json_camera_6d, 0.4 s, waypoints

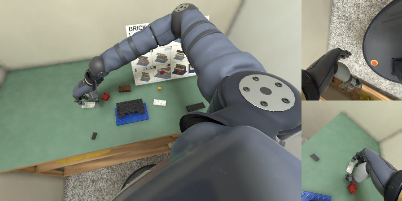R -278 9 639, 0 54 84, -99 9 -5, 29, tips 15 16 124, 15 77 125, 6 43 75, -10 40 66, -22 39 60. L -184 745 685, 65 68 36, 69 -31 -65, 96, tips 15 12 123, 21 -106 124, 4 -106 125, -13 -107 122, -28 -104 102. Base. Head -43 58. Camera 1436, 0 -53 -85
{"right": {"position": [-0.278, 0.009, 0.639], "rotation": [0.100, 0.840, -0.533, -0.995, 0.086, -0.051], "gripper": 0.029, "thumb": [0.015, 0.016, 0.124], "index": [0.015, 0.077, 0.125], "middle": [0.006, 0.043, 0.075], "ring": [-0.010, 0.040, 0.066], "little": [-0.022, 0.039, 0.060]}, "left": {"position": [-0.184, 0.745, 0.685], "rotation": [0.329, -0.668, 0.668, 0.689, -0.314, -0.653], "gripper": 0.096, "thumb": [0.015, 0.012, 0.123], "index": [0.021, -0.106, 0.124], "middle": [0.004, -0.106, 0.125], "ring": [-0.013, -0.107, 0.122], "little": [-0.028, -0.104, 0.102]}, "base": [0.000, 0.000, 0.000], "head": [-0.758, 1.012]}

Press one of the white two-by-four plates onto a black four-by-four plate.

{"right": {"position": [-0.324, -0.006, 0.657], "rotation": [0.071, 0.845, -0.530, -0.998, 0.060, -0.038], "gripper": 0.029, "thumb": [0.015, 0.016, 0.124], "index": [0.015, 0.078, 0.125], "middle": [0.006, 0.043, 0.075], "ring": [-0.010, 0.040, 0.066], "little": [-0.022, 0.039, 0.060]}, "left": {"position": [-0.184, 0.745, 0.685], "rotation": [0.329, -0.668, 0.668, 0.689, -0.314, -0.654], "gripper": 0.096, "thumb": [0.015, 0.012, 0.123], "index": [0.021, -0.106, 0.124], "middle": [0.004, -0.106, 0.125], "ring": [-0.013, -0.107, 0.122], "little": [-0.028, -0.104, 0.102]}, "base": [0.000, 0.000, 0.000], "head": [-0.758, 1.012]}
